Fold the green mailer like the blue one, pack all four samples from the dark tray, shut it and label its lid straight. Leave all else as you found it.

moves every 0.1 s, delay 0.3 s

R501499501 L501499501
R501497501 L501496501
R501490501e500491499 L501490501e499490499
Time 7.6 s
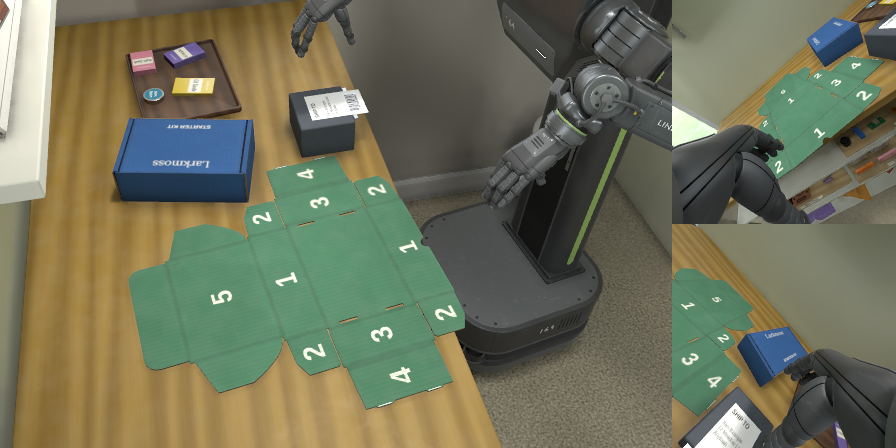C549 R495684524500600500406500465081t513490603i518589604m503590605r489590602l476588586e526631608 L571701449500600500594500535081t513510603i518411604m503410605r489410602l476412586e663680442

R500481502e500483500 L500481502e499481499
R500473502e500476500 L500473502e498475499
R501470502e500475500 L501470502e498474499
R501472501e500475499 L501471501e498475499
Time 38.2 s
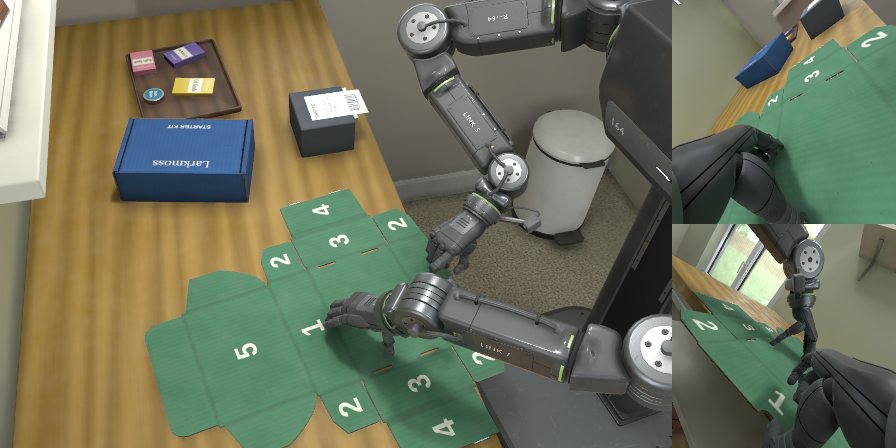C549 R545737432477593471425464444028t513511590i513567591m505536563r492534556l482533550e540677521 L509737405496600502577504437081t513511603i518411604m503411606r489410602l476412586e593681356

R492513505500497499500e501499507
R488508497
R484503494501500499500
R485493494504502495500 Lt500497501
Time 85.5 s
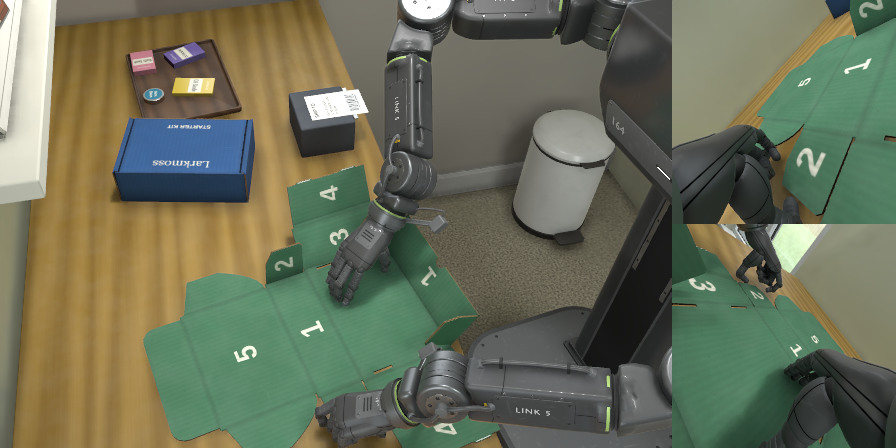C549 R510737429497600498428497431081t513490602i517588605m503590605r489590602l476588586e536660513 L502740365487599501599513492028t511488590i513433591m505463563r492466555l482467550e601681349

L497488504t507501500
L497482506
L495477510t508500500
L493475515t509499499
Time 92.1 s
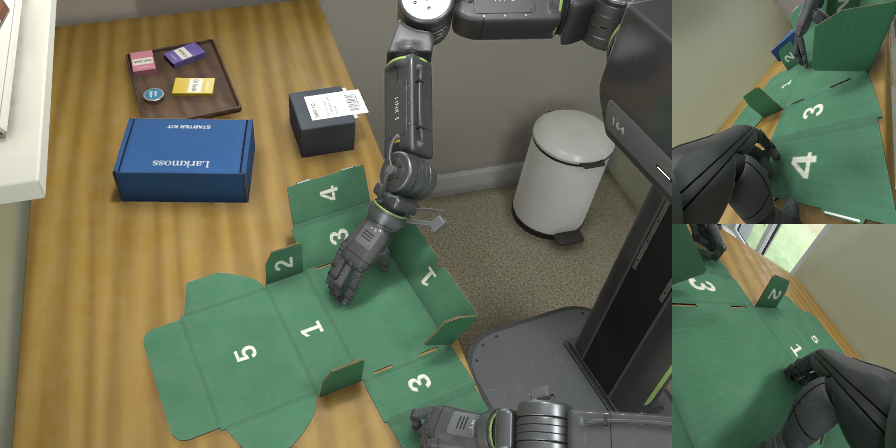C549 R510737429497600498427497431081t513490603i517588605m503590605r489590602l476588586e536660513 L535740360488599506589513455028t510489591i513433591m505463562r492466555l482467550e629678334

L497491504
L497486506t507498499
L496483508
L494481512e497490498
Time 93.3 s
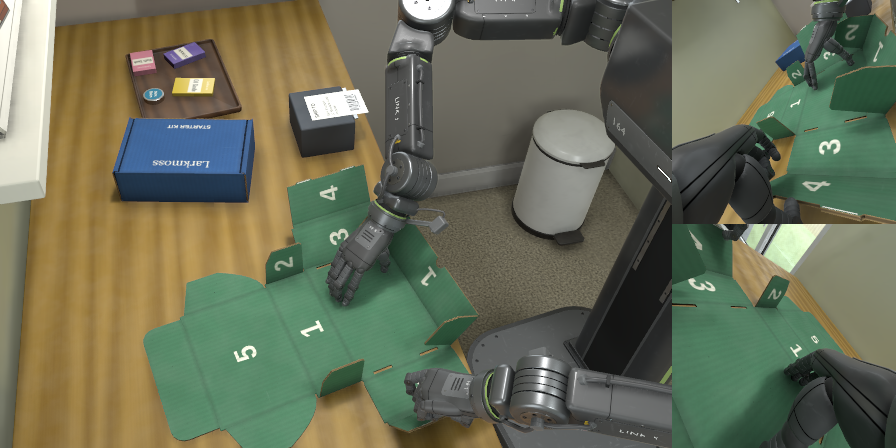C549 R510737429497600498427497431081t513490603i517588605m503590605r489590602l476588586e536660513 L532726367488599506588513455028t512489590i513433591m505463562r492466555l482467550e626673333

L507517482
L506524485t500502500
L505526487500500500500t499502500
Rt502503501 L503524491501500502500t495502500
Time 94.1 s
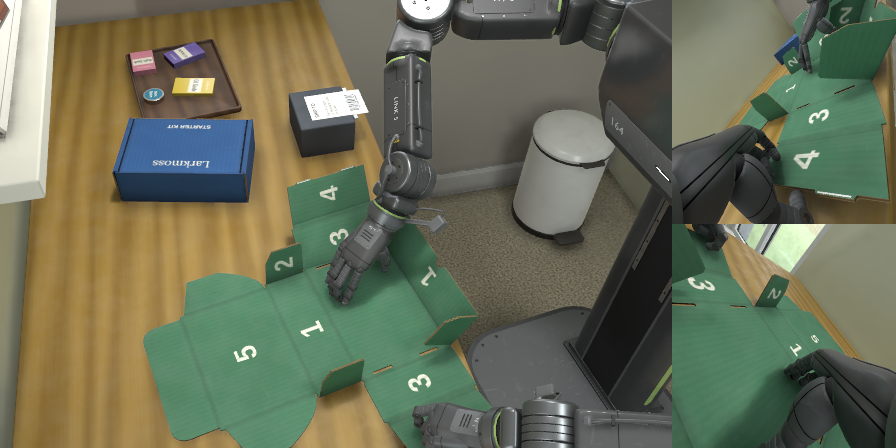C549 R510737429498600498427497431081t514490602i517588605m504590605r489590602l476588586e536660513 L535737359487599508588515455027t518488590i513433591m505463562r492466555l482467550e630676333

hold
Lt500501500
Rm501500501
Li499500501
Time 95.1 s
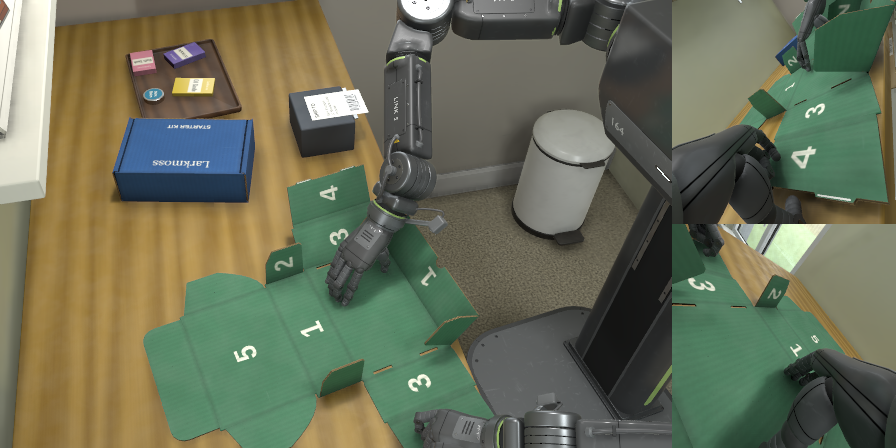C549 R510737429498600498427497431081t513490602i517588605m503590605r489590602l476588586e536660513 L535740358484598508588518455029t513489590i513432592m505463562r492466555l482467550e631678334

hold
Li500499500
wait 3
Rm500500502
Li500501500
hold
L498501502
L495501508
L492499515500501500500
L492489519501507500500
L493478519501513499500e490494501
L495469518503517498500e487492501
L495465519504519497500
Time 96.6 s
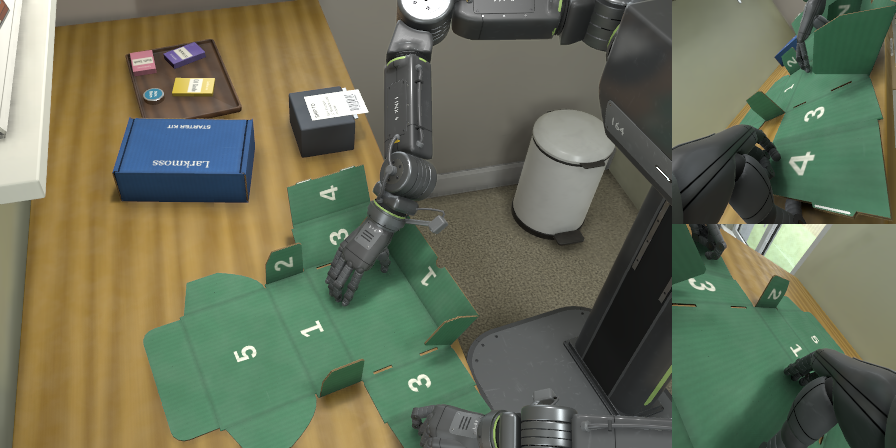C549 R510737429497600498428497431081t513490602i517588605m503590605r489590602l476588586e536660513 L534740361484598508588518455028t513489590i513433592m505463562r492466555l482467550e630679334

Rm501500501 L493463522504519497500
L491464525503518497500
L490467529502517498500
L488470532501515499500
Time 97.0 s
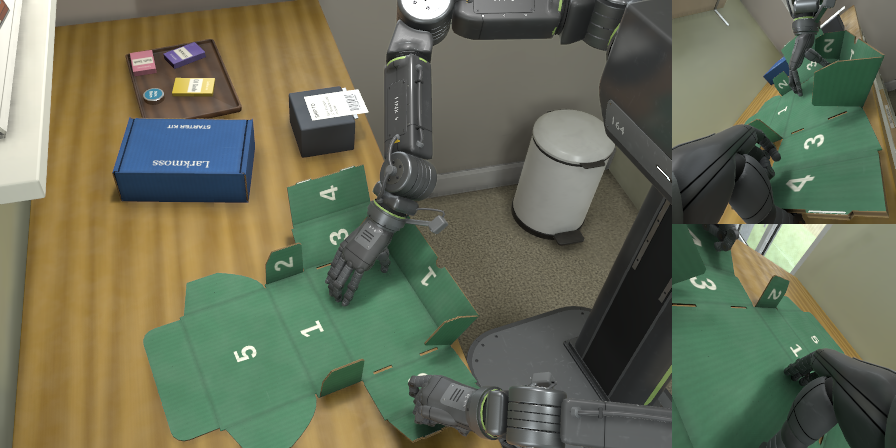C549 R510737429497600498428497431081t513490602i517588605m503590605r489590602l476588586e536660513 L533730368488598514578518440028t513489590i513433592m505463562r492466555l482467550e625676335

L486474535501513500500t501499500
Rm501500502 L485479537500510500500e471494511
L484485539500508500500e472494512
L483490540500506500500e472496514
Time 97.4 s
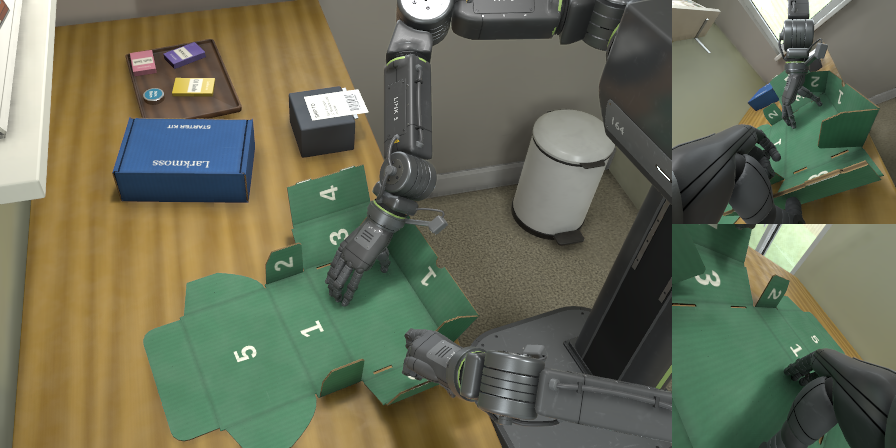C549 R510737429498600498427497431081t513490602i517588605m503590605r489590602l476588586e536660513 L530717378494598518564518425029t513489590i513433592m505463562r492466555l482467550e617674337

L481497541e473499516
L481503541
L480511540
L482514537t501498499
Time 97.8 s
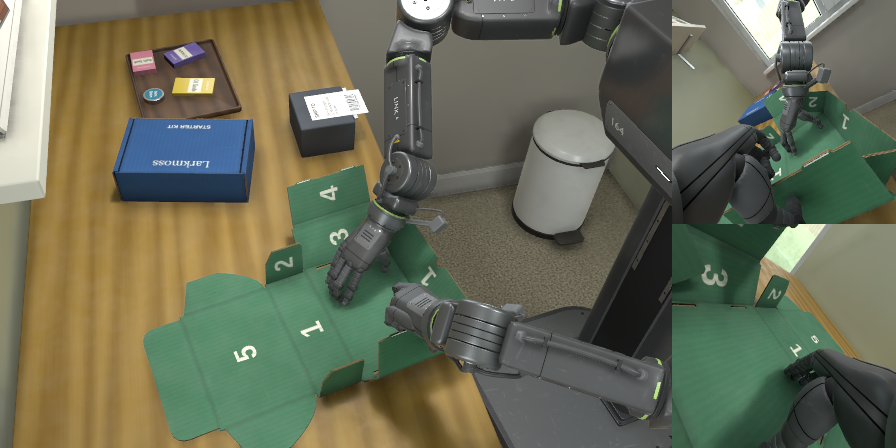C549 R510737429497600498427497431081t513490602i517588605m503590605r489590602l476588586e536660513 L525710392496598519554518418029t513490591i513433592m505463562r492466556l482467550e607672342

L488511525
L496504509
L506492484501498500500
L515484463500496500500
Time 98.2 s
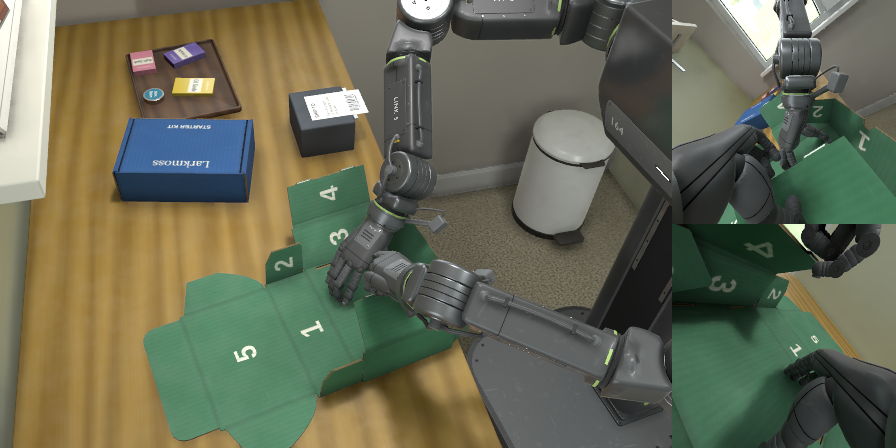C549 R510737429497600498427497431081t514490602i517588605m504590605r489590602l476588586e536660513 L518712407497598519553518417028t513488590i513433592m505463562r492466555l482467550e597674349

Rm500500501 L520485449500493500500e534489473
Rt501503500 L522492444500491500500t500501500m500500501e539490473
L523496442501489500500
L522496444500488500500t500498501i501503500
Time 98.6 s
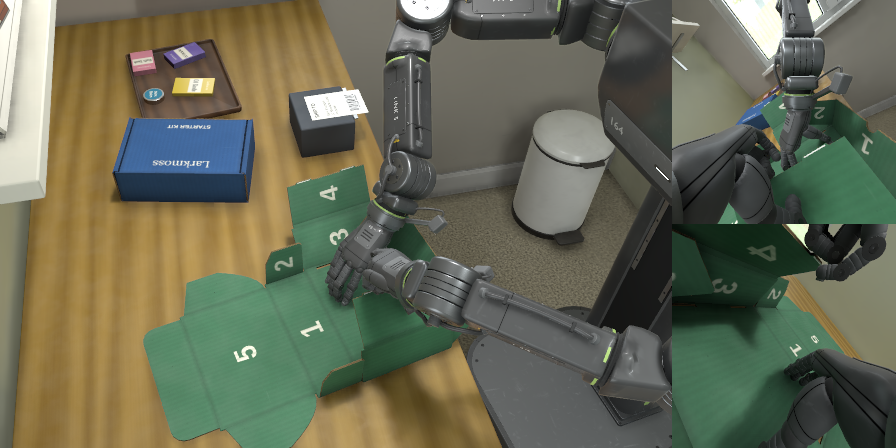C549 R510737429497600498428497431081t514490602i517588605m504590605r489590602l476588586e536660513 L519712407496598519555518418027t514488590i513433592m505463562r492466555l482467550e600673347

L515488457498489499500t500496500i501505500
L507481474494490499500t500495500i501505500
Rt502504501 L496483492488494499500
L489491502482498499500i500502500
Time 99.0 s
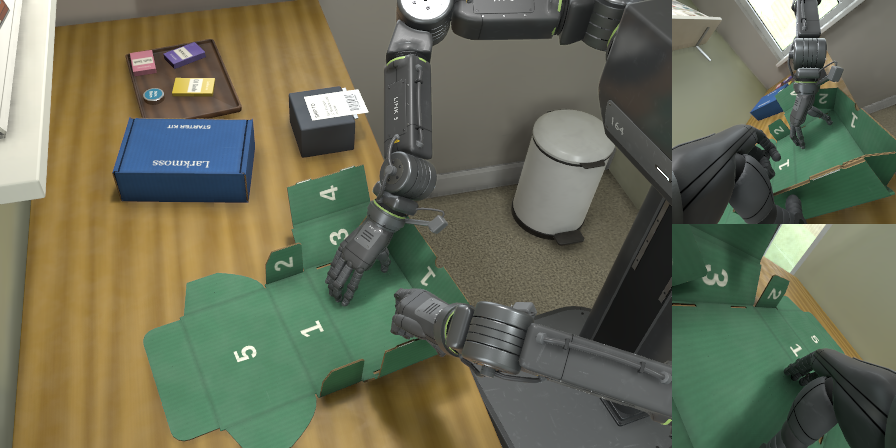C549 R510737429498600498427497431081t513490602i517588605m503590605r489590602l476588586e536660513 L526708386493598519564519425028t513489590i513433592m505463563r492467555l482467550e614670337

L483498509479501499500
L480500510478502499500t500498499i500506498m500500499l500500499
L477501511479502499500t500501500i500500499m500500499l500501500e466485516
L475502510481504499500t500499500i500499500m501500500
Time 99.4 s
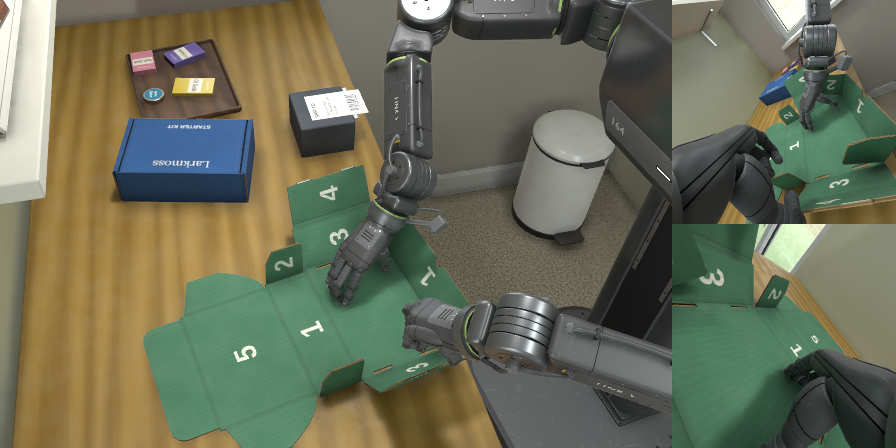C549 R510737429497600498427497431081t513490602i517588605m503590605r489590602l476588586e536660513 L528702377492600505572509431020t513484590i514438592m505463563r492467555l482467550e616665336

L474508508487510500500m500500501l500500501
L472516506493516500500
L469527505498520500500
L468532504500521501500
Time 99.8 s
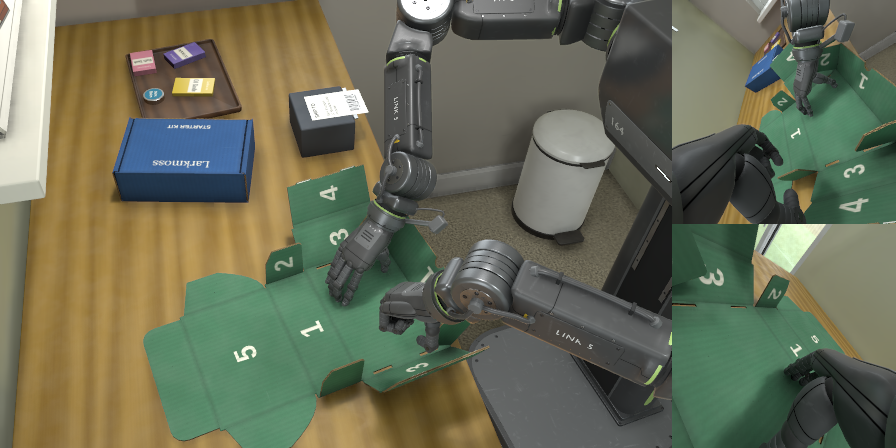C549 R510737429498600498427497431081t513490602i517588605m503590605r489590602l476588586e536660513 L521702380493598482570492429018t513483590i514441591m505463562r492467555l482467550e605660341

Rm501499502 L477525503500515501500
hold
hold
hold
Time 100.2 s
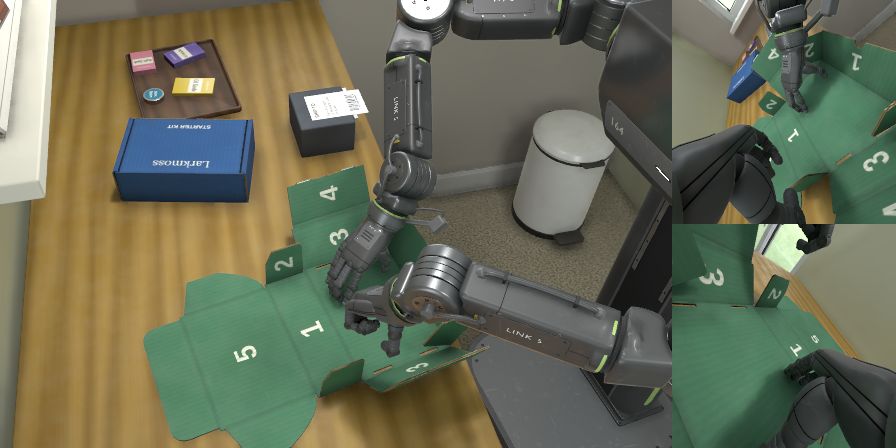C549 R510737429498600498427497431081t514490602i517588605m503590605r489590602l476588586e536660513 L509710383488596476552485416018t513482590i514439591m505463563r492467555l482467550e594664350

hold
hold
hold
hold
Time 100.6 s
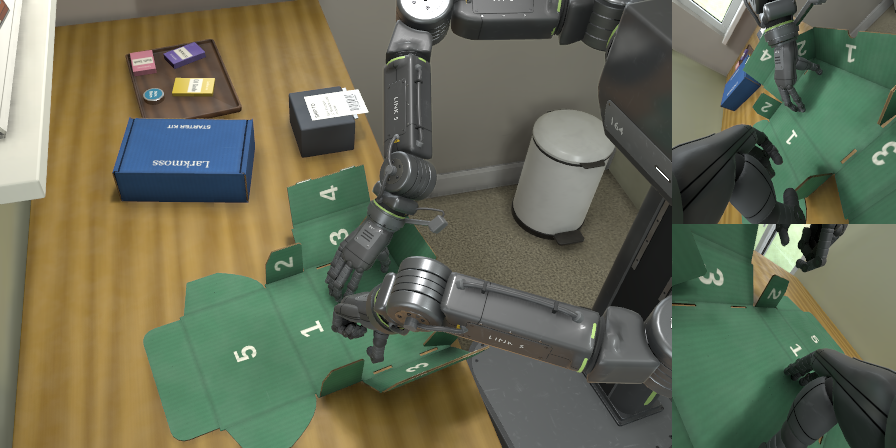C549 R510737429497600498427497431081t514490602i517588605m504590605r489590602l476588586e536660513 L507713383485596476546486413018t513482590i514439591m505463563r492467555l482467550e592666352

hold
hold
Rt501503501m500499502
hold
hold
Rm500499501
hold
hold
Rt501504500
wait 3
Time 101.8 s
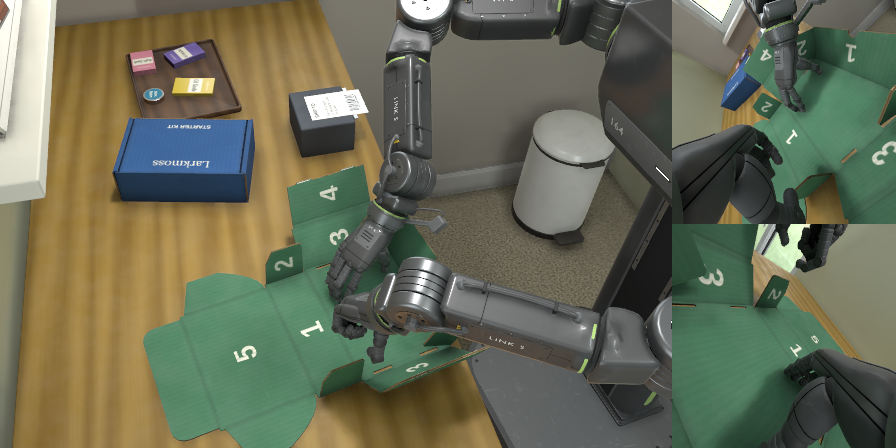C549 R510737429498600498427497431081t513490602i517588605m503590605r489590602l476588586e536660513 L506713383485596476547486413018t513482590i514439591m505463563r492467555l482467550e592666352

hold
Rt501504501
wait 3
Rm501499502
hold
hold
L496509498t500499500i500502500
L493518497t500497499i500503499m500500499l500500499
Rm500498503 L492523496t500499500i500501500
L492523496501499500500t501496499i501504499
L493521496t501500501i500502501
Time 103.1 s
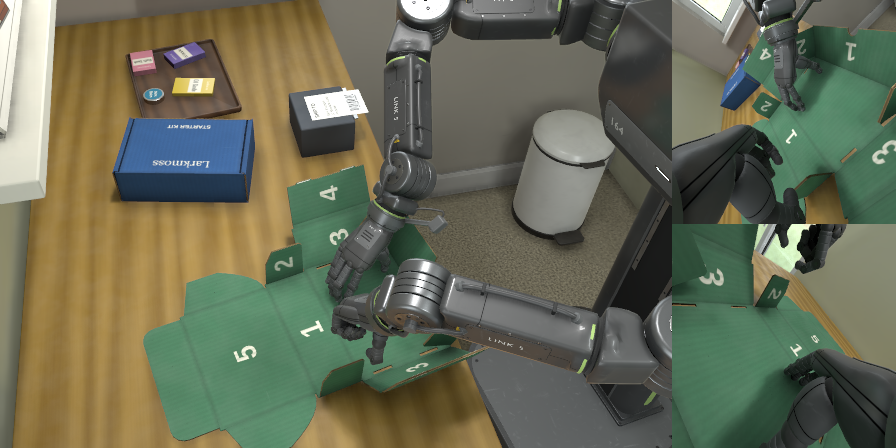C549 R510737429498600498427497431081t513490602i517588605m503590605r489590602l476588586e536660513 L506715383485596476547486413018t513482590i514440591m505463563r492467555l482467550e592667352

Rm501498502 L493518497t501498499i501503499
Rm501498501 L494517497t501489497i502510496m500500498r500499498l500500499
L495515498t500497500i500504500m500500501r500499500l500500501
L496510499t500498501i500503501m500500501r500500501
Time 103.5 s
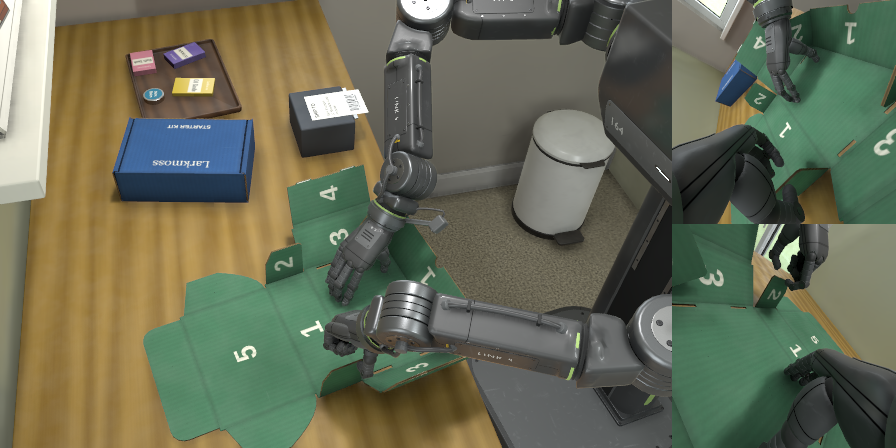C549 R510737429497600498428496431081t513490602i517588605m503590606r489590602l476588586e536660513 L504722382486596477547486413013t514479590i514443591m505463562r492467555l482467550e590671355

L497505501t500501502i500502503
L498502502t500499501
Rt500503500 L498501503t500497500i500504500
L498501503t500496500i500505500
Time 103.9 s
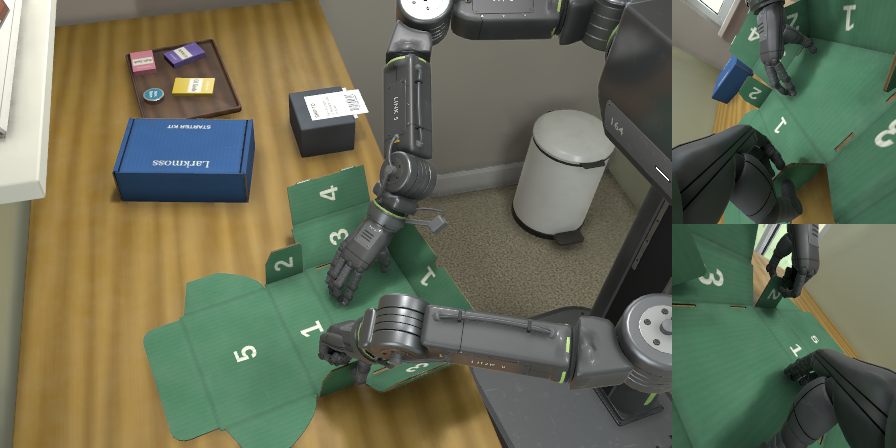C549 R510737429497600498427497431081t514490602i517588605m503590605r489590602l476588586e536660513 L502727381486596477547487413006t514475590i515448591m505464562r492466555l482467550e589673358

Lt500496500i500505500
Rt500503501 L498501501i501505500
Lt500499499i500502499
Rt500504501m500498501 L499501500t501493496i501506495m500500498r500500498l501500498
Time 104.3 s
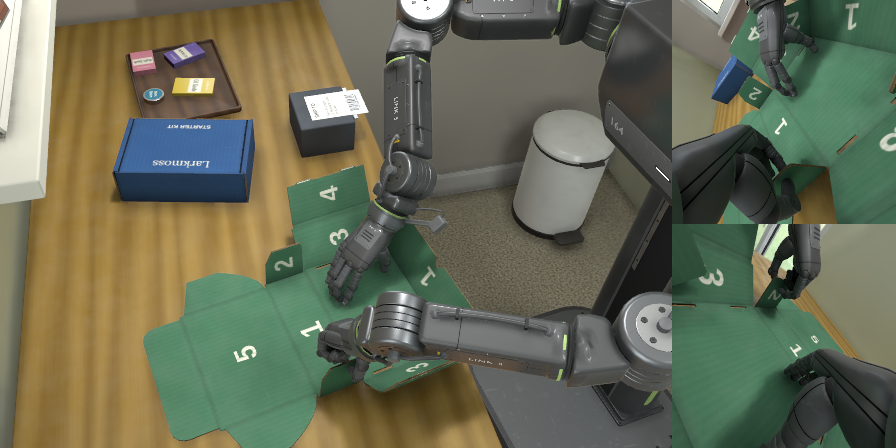C549 R510737429497600498427497431081t513490602i517588605m503590605r489590602l476588586e536660513 L501727382485596477547487413001t515472590i515453592m505463562r492466556l482467551e588674359

Lt502487492i503511491m500500497r500500497
Lt503481487i504516487
Li504515489m500500497r500500497l501500498
Rm501499502 Lt503480488i504516489m500500497
Li504516488r500500498l500500498
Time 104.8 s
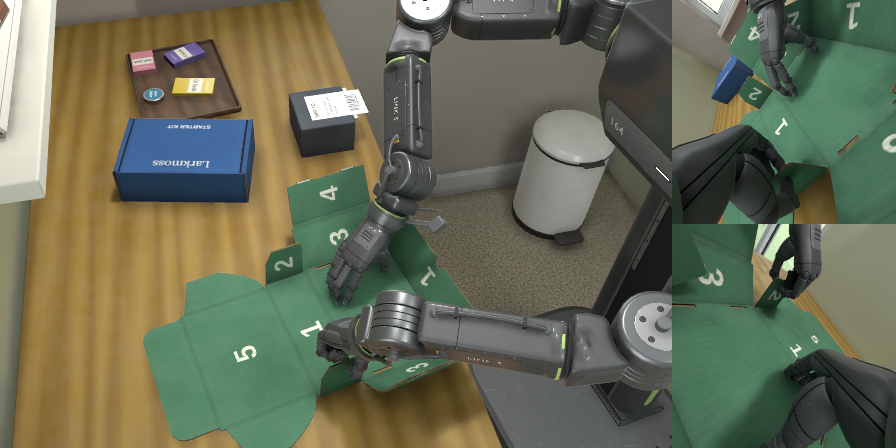C549 R510737429498600498427497431081t513490602i517588605m503589605r489590602l476588586e536660513 L501728383485596477547486413000t515470590i516457590m505463562r492466555l482467550e588674359

L503500501m500500497r500500498l500500498e501496497
L511499504500502499500t503481487i504517487r500500498
L519498508500504499500
Rm500498502 L524501510496505505500m500500498r500500498l500500498
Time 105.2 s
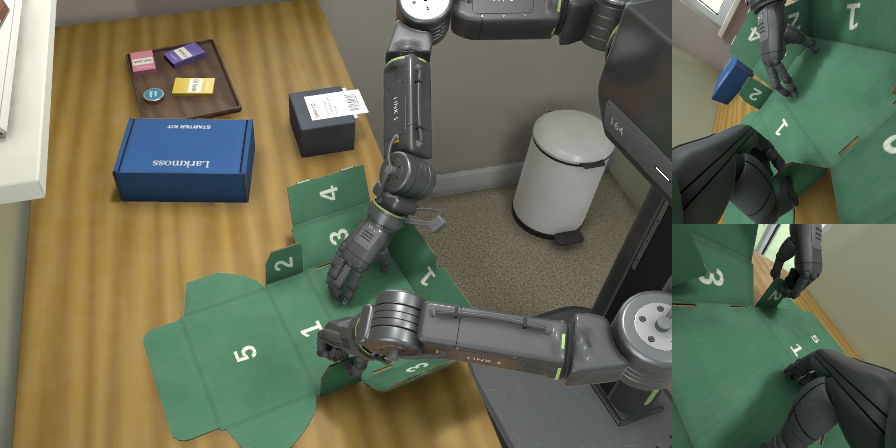C549 R510737429498600498427497431081t513491602i517588605m503590605r489590602l476588586e536660513 L501727383485596477547487413000t515469590i516457590m505463558r492467551l483467547e588674359

L526505511493506512500
L526509511492507516500
L525514512493507514500i504517486m500499498r500499499l500499499
L523519512497506506500
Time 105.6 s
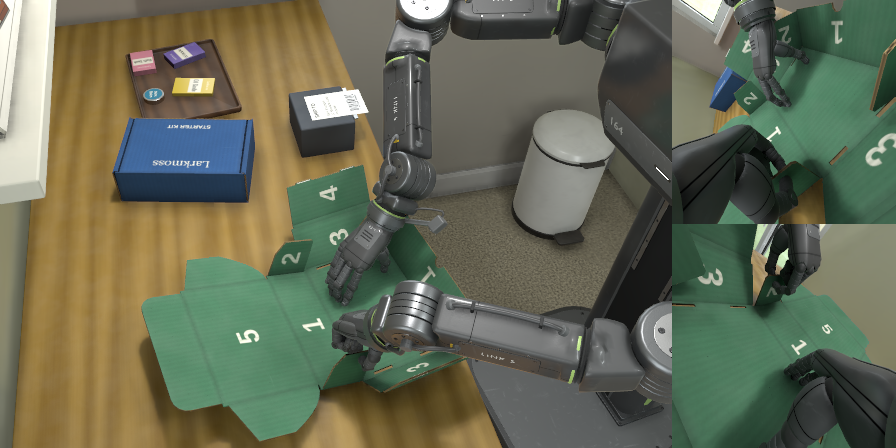C549 R510737429498600498427497431081t514490602i517588605m504590605r489590602l476588586e536660513 L507726385480595475544486411000t514468590i516457591m505463555r492467549l482467545e592672354

L520524512502504496500
L517529511505503488500t506480486r499498501l500499499
R500505501 L513530508506502485500
R499486502501498498500 L507525504505502488500t506477484i503513489r499499503
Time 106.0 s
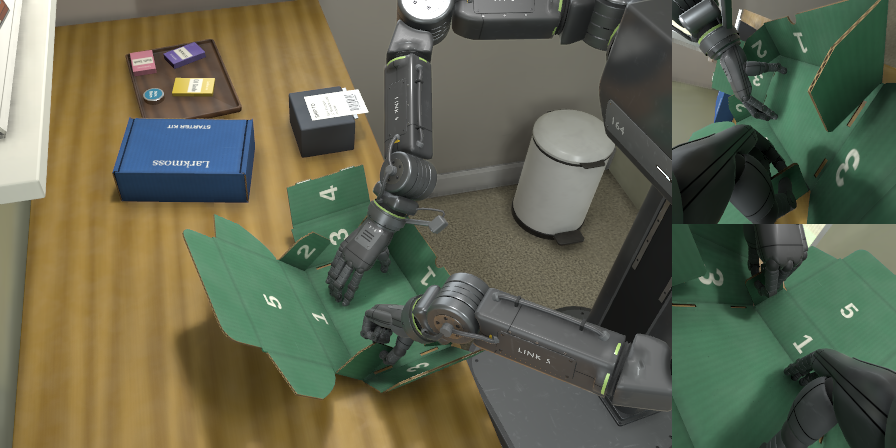C549 R510737429498600498427497431081t513491602i517588605m503590605r489590602l476588586e536660513 L515728389464589471539486409000t512469591i516458591m505462552r492465545l482466543e601674346

R499466504501495499500t500512504i500496501m501493501r500496500l500497502
R500452508502490502500t500515502i500491501m500489499r500490500l500493504
R506451514502486505500t499516501i500488500m500489498r500489500l500491504e505462521
R508457518502483507500t500508499i500493499m500491499r500489500l501490504 Le498498501
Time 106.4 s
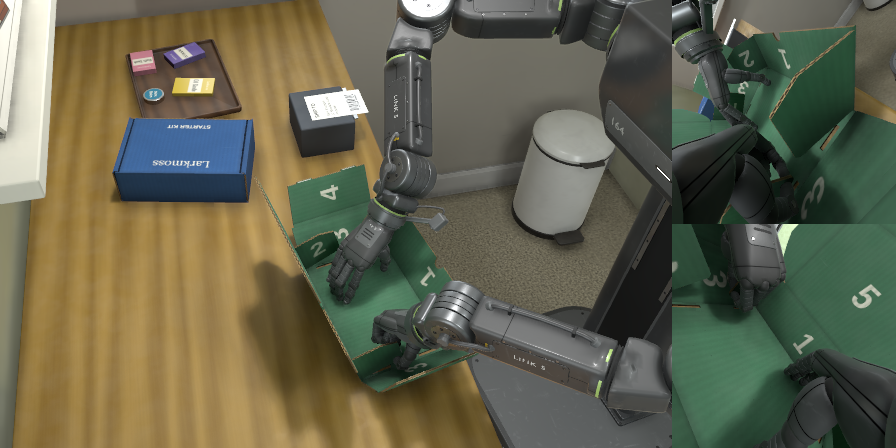C549 R510735430499600499428499430081t513494603i517588605m503589607r489590602l476588586e536659513 L519736392476594476535485407000t512473591i517462587m505462553r492463546l482465543e601676347

R508463520503481508500t500506499m500490500r500489500l501491503
R508471521503480509500t500509500i500495499m500488500r500489500l500490502
R508478521503480509500i500490500m500488500r500489500l500487501
R509487520503481510500t500503500i500488500m500488500r500489500l500489500
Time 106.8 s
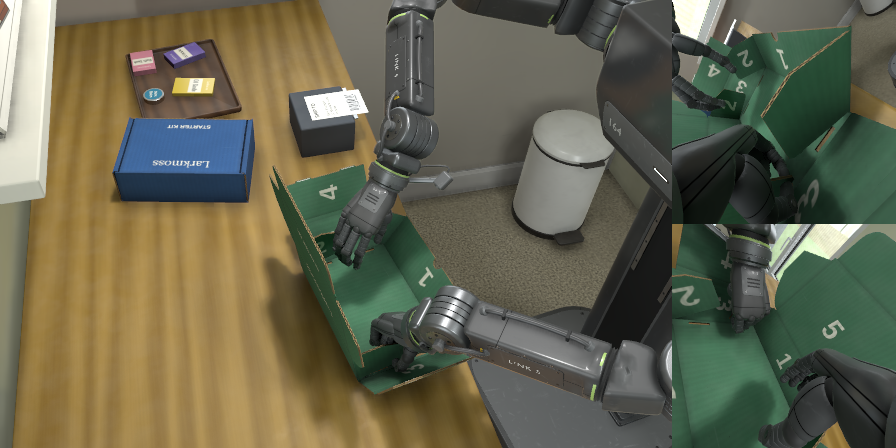C549 R511718435492600501442496419054t513510605i517575606m504577605r489577602l477577591e537647521 L519737392477595477534486407000t512473591i517461588m505462553r491463547l482465543e600677348

R510494518503481511500t500502500i500490500m500495500r500495500l500497499
R511499516502482512500t500501500i500495500m500496500r500495500l500498500
R511501515502483512500t500508498i500496499m500498499l500499500
R511502515502483513500t500499500i500499500m500499500r500499500l500499500
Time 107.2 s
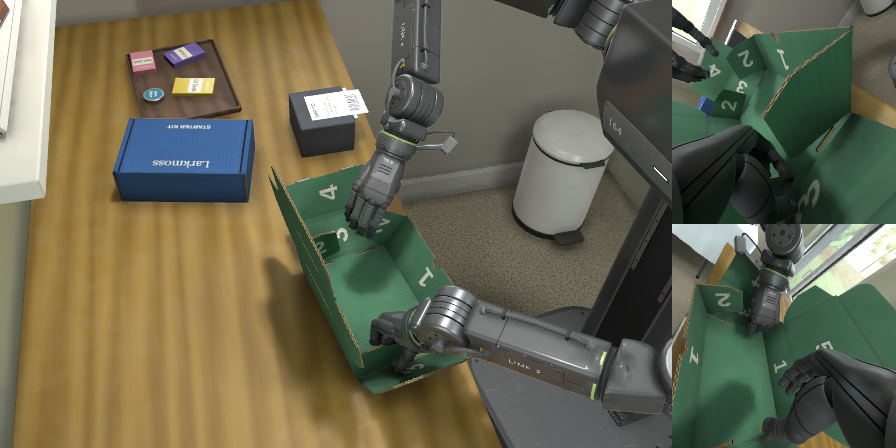C549 R513711441482598501461494408036t513517605i517566606m504565605r489566602l477564592e541640530 L519737392477595477534486407000t512473591i517461588m505462553r491463547l482465543e600676348

R511502515502483513500t500505499i500496499m500498500r500499500l500499500e507510520 Lt505477485
R511503515501483513500t501514496i500491498m500496499
R511503514501483513500t500499500i501500500m499500500
R512505514502483513500m500501500e509509519
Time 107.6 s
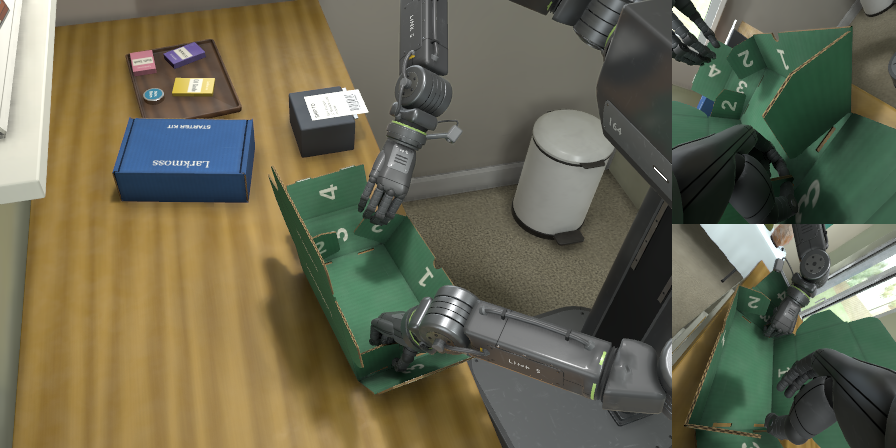C549 R517711447464593498487493401028t513520604i517560605m504561605r489561602l477563592e544640538 L519737392477595477534486407000t512473591i517461588m505462553r491463547l482465543e600676348

R512505513502483513500e509511517
R512507512502483513500e509511518
R512508511501483513500e509511517 L501501500
R513510511501482513500e509512515
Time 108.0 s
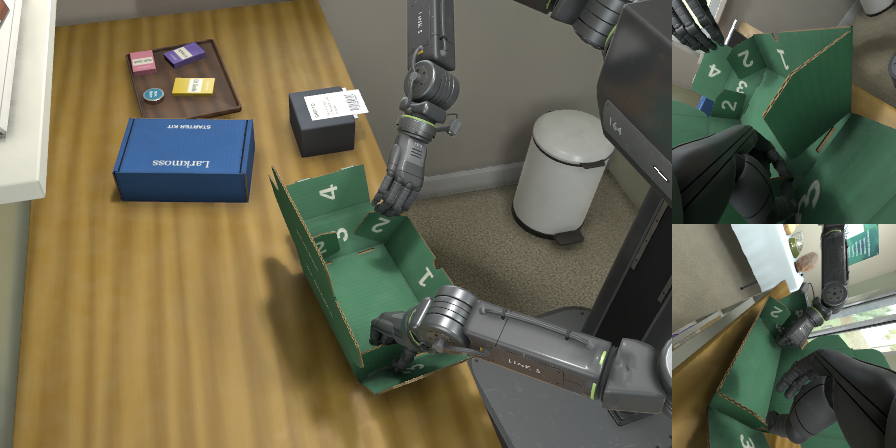C549 R521712452450586491510495401026t513521604i518559605m503560605r490561602l477562592e548644546 L519737392477595477534486407000t512473591i517461588m505462553r491463547l482465543e600676348

R512509510502484511500e508509513
R508506506501490507500e504504506
Re501501502
hold
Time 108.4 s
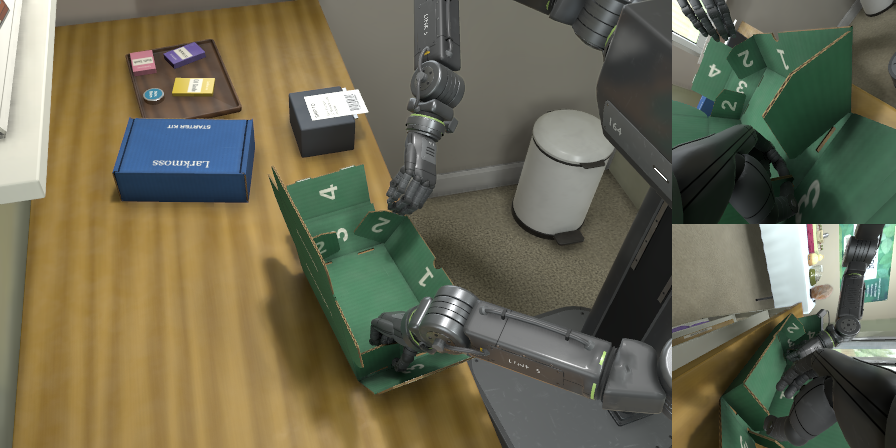C549 R525715456440577480532500405029t513519604i518560605m504560605r490561602l477562592e552648552 L519737392477595477534486407000t512473591i517461588m505462553r491463547l482465543e600676348

hold
hold
Lt504477486i503513490
hold
R501499500
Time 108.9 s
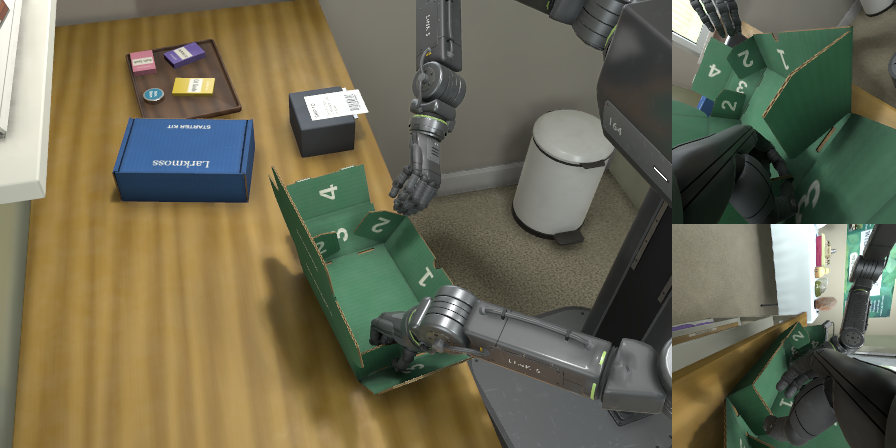C549 R526716457438575477538502407029t513519604i518560605m504560605r490561602l477562592e553650554 L519737392477595477534486407000t512473591i517461588m505462553r491463547l482465543e600676348

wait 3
L501502500500500502500
L502503500499500504500
L502504500498500505500
R501500500 L502504501498500505500
hold
Li503513489
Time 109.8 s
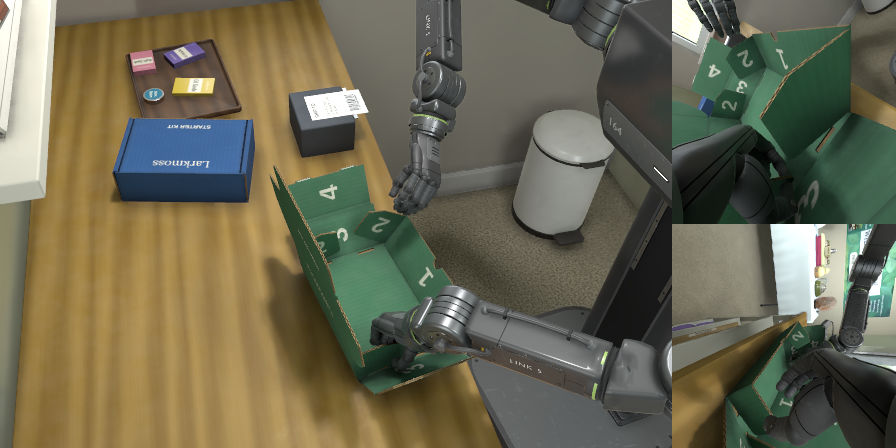C549 R526716457438575477538502407029t513519604i518560605m504560605r490561602l477562592e553649554 L519737392475594477535486407000t512473591i517461588m505462553r491463547l482465543e601676347

hold
hold
R491507496502500498500t500504500i499496500m500496500r500496500l500496500
R481515493504501496500t501508499m500498500
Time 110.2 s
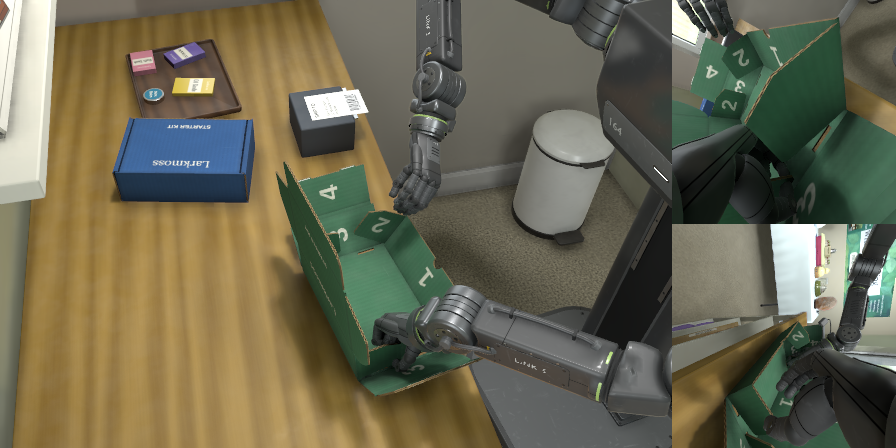C549 R526716457438575477538502407029t513519604i518560605m504560605r490561602l477562592e553650554 L519738392471592475535486408000t512473591i517461588m505462553r491463547l482465543e602677347

R478520491t500501500i500499500r500497500l500499500
R482519492t500504500i500498500m500499500l500499500
R488517495t501516496i500491498m500495499r500499500l500499500
R492514497t500501500i500499500m500499500
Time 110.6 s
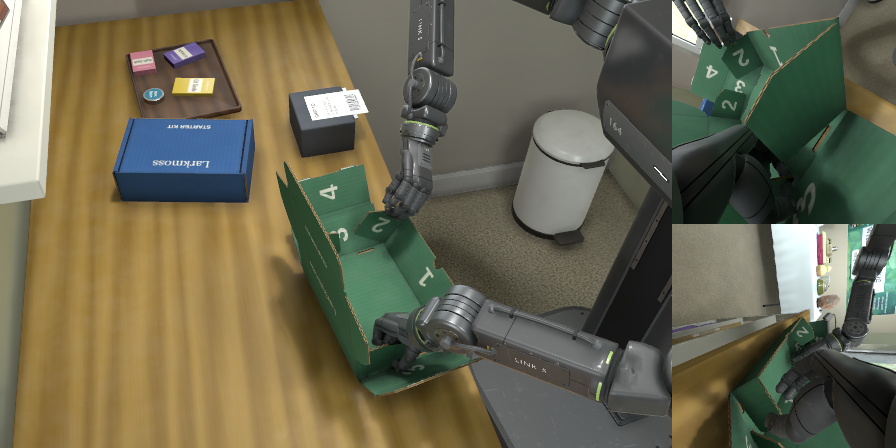C549 R522719456440578479537504407022t513523604i517557605m504558605r490557602l477559592e550648551 L519738392471592475535486408000t512473591i517461588m505462553r491463547l482465543e602677347

R496509499t501512496i500493498m500496499
Rt499491502i500504501m500501501
Ri500503501
Rt499494503i500502502m500499501r500497500l500497500
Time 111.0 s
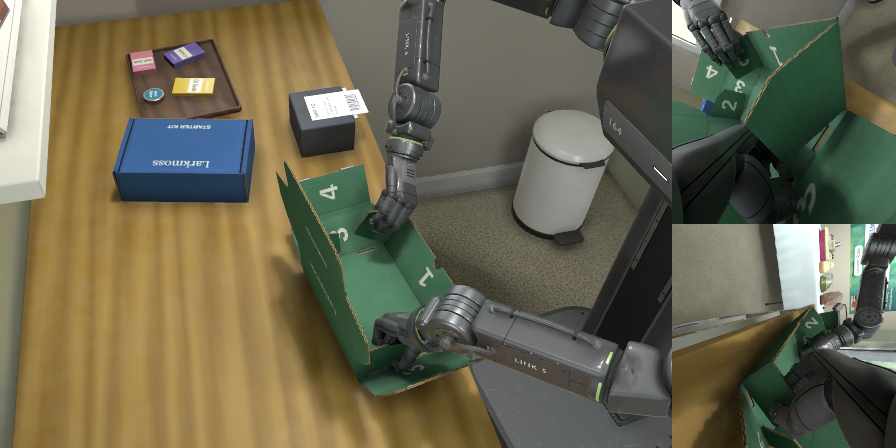C549 R517726454441578480537504407011t513530602i518553604m504555605r490556602l477558592e547651546 L519738392471592475535486408000t512473591i517461588m505462553r491463547l482465543e602677347

Rt500501501i500497500m500495500r500494500l500494500
Ri500495500 Li503513488
Rt500505500i500494500m500495500r500494500l500494500
Rt500504500i500495500m500495500r500494500l500494500
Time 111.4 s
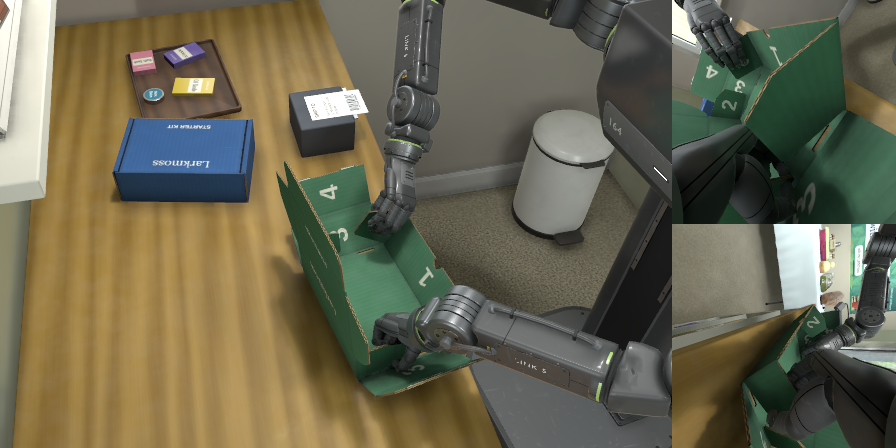C549 R517726454441578480537504407017t512525604i518555606m504555605r490555602l476557592e547652546 L519738392471592475535486408000t512473591i517461588m505462553r491463547l482465543e602677347

Rt500504500i500494500m500495500r500494500l500494500 L501501500
Rt500504500i500494500m500495500r500494500l501494500
Rt500504500i500494500m500495500
Rt500506498i500495498m500499499r500495499l501495500
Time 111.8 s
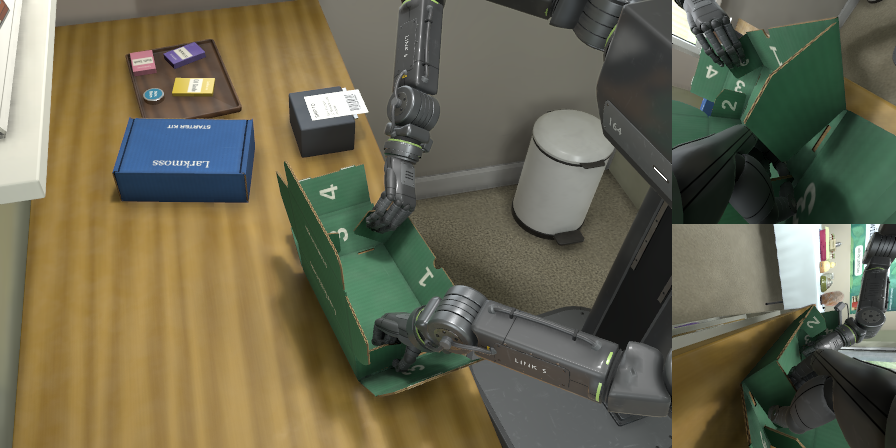C549 R517726454441578480537504407006t513530604i518548606m504548605r490547603l476549592e547652546 L519738392471592475535486408000t512473591i517461588m505462553r491463547l482465543e602677347

Rt502520491i499488494m500496497
Rt504532482i498483491m500494496
Rt505534479i498480489m500493496 Lt504478487
Ri498478488m501492496r501495498
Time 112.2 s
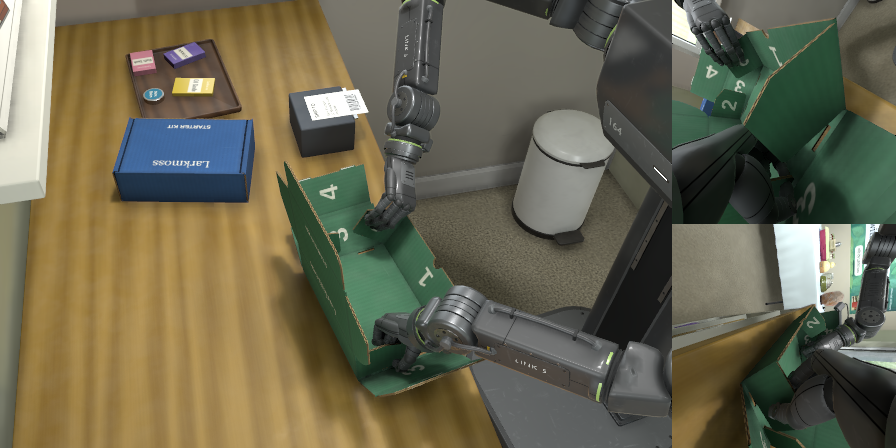C549 R517726454441578480537504407000t513531605i518545606m504544605r489541602l477543592e547652546 L519738392471592475535486408000t512473591i517461588m505462553r491463547l482465543e602677347

Rt504532481l500499500
Rt504531481i498477488
hold
hold
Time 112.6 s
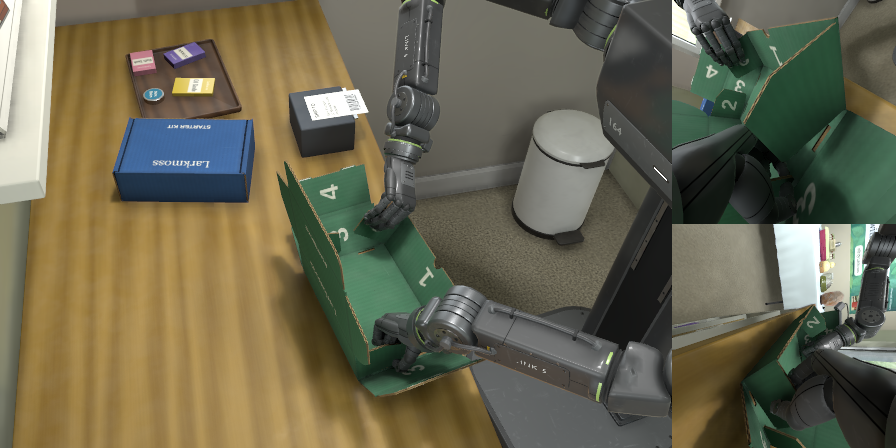C549 R517726454441578480537504407000t514535603i518545606m504543604r489540602l477542592e547652546 L519738392471592475535486408000t512473591i517461588m505462553r491463547l482465543e602677347

Re500505500
Re502513504
Re504521509
Re507526510
R501499499e507527510
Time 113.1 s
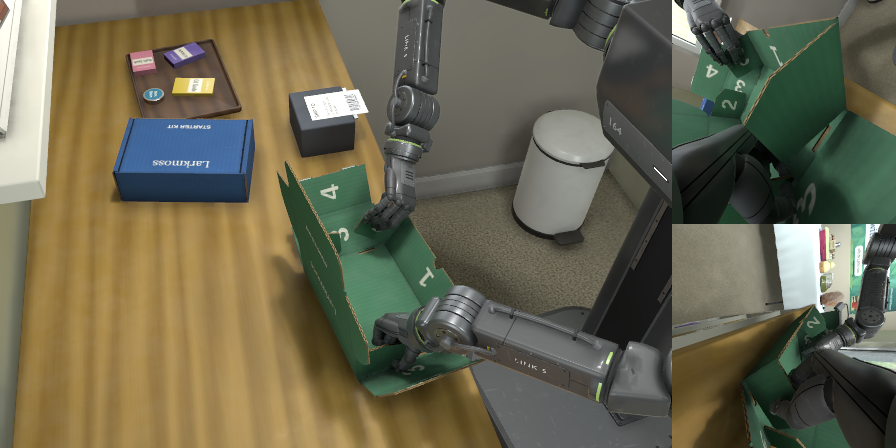C549 R517726454441578480537504407000t514535604i517545606m506543604r490539602l477541592e547652546 L519738392471592475535486408000t512473591i517461588m505462553r491463547l482465543e602677347

Re508529509
Re509530508
R499500500502499499500e506525503
R497501497506496495500e496509492 Li503514487
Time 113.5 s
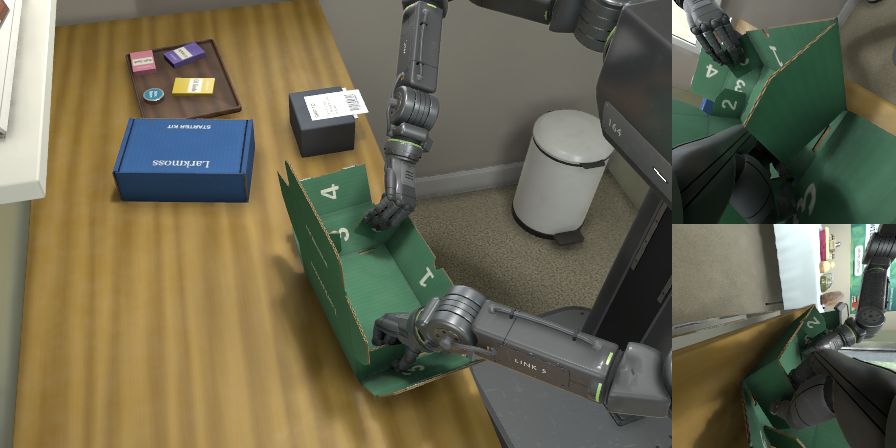C549 R517726454441578480537504407000t514534604i517545606m506543604r490539602l477541592e549660549 L519738392471592475535486408000t512473591i517461588m505462553r491463547l482465543e602677347

R494502494510493490500
R493502492511491488500
R493502492512490487500
R494503492512490486500
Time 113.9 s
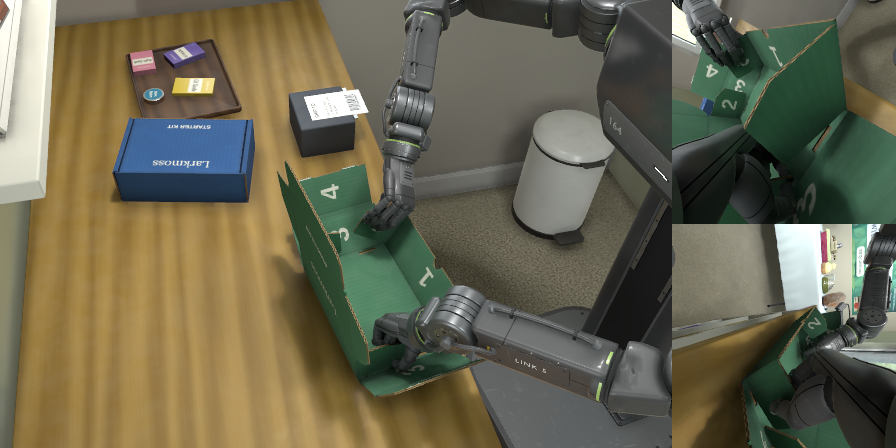C549 R516727454443580481539506408000t514535604i517545606m506543604r490539602l477541592e551668550 L519738392471592475535486408000t512473591i517461588m505462553r491463547l482465543e602677347

R494503492511490485500
R493505492510492484500t502532481m499492496r501496498
R492506493509494483500
R491508494509497482500
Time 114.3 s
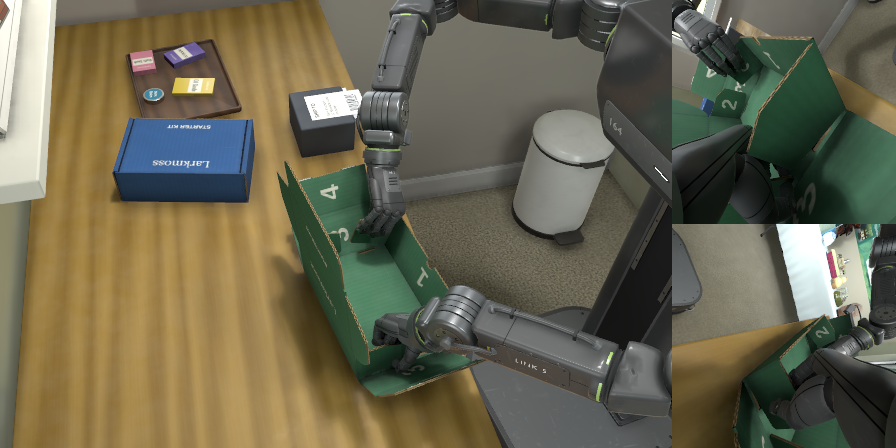C549 R514728451460591488551511415000t514535604i517545606m506543604r490539602l477541592e545666541 L519738392471592475535486408000t512473591i517462588m505462553r491463547l482465543e602677347

R493507496508499484500
R496505498505500490500
hold
R500501500501501499500m498491495
